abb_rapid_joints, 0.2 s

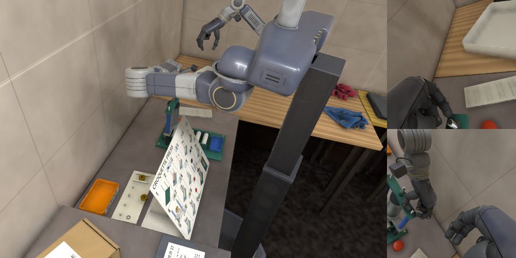R joints 78 71 -57 104 93 -92 -23, 422 -311 1239, 0 0 -100, 71 71 0, 42, tips 15 18 125, 24 76 125, 7 75 125, -10 41 66, -22 39 59. L joints 4 76 -103 73 65 -37 44, 482 -154 1022, -16 -15 -98, -74 67 1, 9, tips 17 -28 106, 18 -62 107, 7 -44 73, -10 -41 64, -21 -39 58. Torso joints 756. Base. Camera -123 825 1744, 34 -69 -63, -85 -52 10
T_ROB_R: MoveAbsJ [77.9,71.0,-56.7,104.2,93.4,-91.9,-22.8], vmax, fine, tool0;
T_ROB_R: g_MoveTo 42.3;
T_ROB_R: Set_thumb [15.1,18.2,124.5];
T_ROB_R: Set_index [23.7,76.1,124.9];
T_ROB_R: Set_middle [6.7,75.0,124.9];
T_ROB_R: Set_ring [-9.7,40.6,65.9];
T_ROB_R: Set_little [-21.6,39.4,59.2];
T_ROB_L: MoveAbsJ [3.6,75.6,-103.5,73.2,64.7,-36.9,44.0], vmax, fine, tool0;
T_ROB_L: g_MoveTo 9.2;
T_ROB_L: Set_thumb [17.1,-28.4,106.0];
T_ROB_L: Set_index [18.3,-61.5,107.4];
T_ROB_L: Set_middle [6.6,-43.8,72.6];
T_ROB_L: Set_ring [-9.8,-40.6,64.4];
T_ROB_L: Set_little [-21.4,-38.7,58.3];
Set_torso [755.9];
Set_base [0.0,0.0,0.0];

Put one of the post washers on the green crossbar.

T_ROB_R: MoveAbsJ [77.9,71.0,-56.8,104.2,93.4,-91.9,-22.9], vmax, fine, tool0;
T_ROB_R: g_MoveTo 42.6;
T_ROB_R: Set_thumb [15.0,18.3,124.5];
T_ROB_R: Set_index [23.7,76.5,125.8];
T_ROB_R: Set_middle [6.7,75.1,124.9];
T_ROB_R: Set_ring [-9.8,40.2,65.4];
T_ROB_R: Set_little [-21.4,39.5,59.3];
T_ROB_L: MoveAbsJ [3.5,75.8,-103.2,73.2,64.9,-37.1,43.9], vmax, fine, tool0;
T_ROB_L: g_MoveTo 11.0;
T_ROB_L: Set_thumb [17.1,-26.4,106.0];
T_ROB_L: Set_index [17.3,-67.5,107.4];
T_ROB_L: Set_middle [6.6,-43.8,74.6];
T_ROB_L: Set_ring [-9.8,-40.6,66.4];
T_ROB_L: Set_little [-21.4,-38.7,59.3];
Set_base [-0.1,-0.2,0.0];
